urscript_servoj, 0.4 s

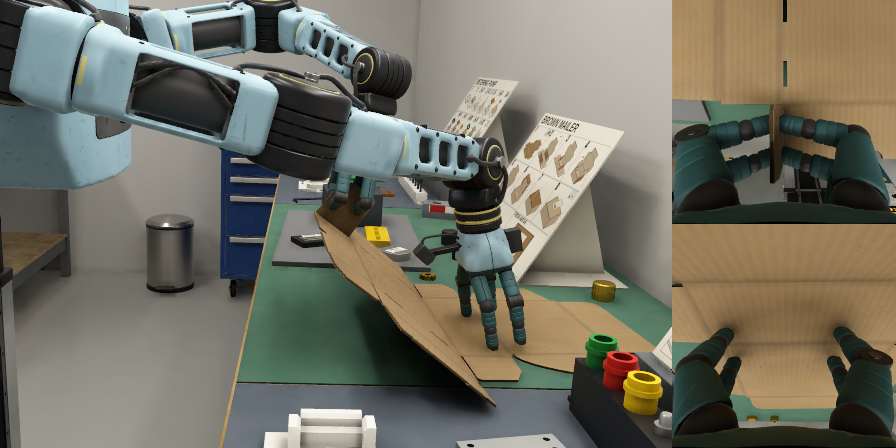R joints 75 0 -89 44 70 -71 -45, 616 -17 20, 21 1 -98, -2 100 0, 104, tips 18 -60 130, 19 60 131, -19 59 131, -19 -59 131. L joints 107 35 -113 101 -68 79 -29, 420 119 125, -21 -2 -98, 2 -100 1, 0, tips 19 1 105, 19 -12 105, -19 -10 106, -19 3 105. Torso joints 734. Base. Camera 314 -926 357, 9 97 -22, 100 -8 4
servoj([1.3158, 0.0054, -1.5463, 0.7692, 1.2230, -1.2447, -0.7801]) # right
rq_move(18) # right
set_thumb([0.018, -0.060, 0.130]) # right
set_index([0.019, 0.060, 0.131]) # right
set_middle([-0.019, 0.059, 0.131]) # right
set_ring([-0.019, -0.059, 0.131]) # right
servoj([1.8603, 0.6052, -1.9742, 1.7706, -1.1822, 1.3859, -0.5094]) # left
rq_move(255) # left
set_thumb([0.019, 0.001, 0.105]) # left
set_index([0.019, -0.012, 0.105]) # left
set_middle([-0.019, -0.010, 0.106]) # left
set_ring([-0.019, 0.003, 0.105]) # left
set_torso([0.734])
set_base([0.000, 0.000, 0.0000])

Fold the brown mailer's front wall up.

servoj([1.3024, 0.0062, -1.5494, 0.7631, 1.2187, -1.2219, -0.7816]) # right
rq_move(52) # right
set_thumb([0.019, -0.056, 0.132]) # right
set_index([0.019, 0.058, 0.131]) # right
servoj([1.7561, 0.3727, -1.9095, 1.1720, -0.9307, 1.7552, -0.8037]) # left
set_thumb([0.019, -0.007, 0.097]) # left
set_index([0.019, -0.001, 0.097]) # left
set_middle([-0.019, 0.006, 0.091]) # left
set_ring([-0.019, -0.011, 0.089]) # left
set_base([0.000, 0.000, -0.0001])
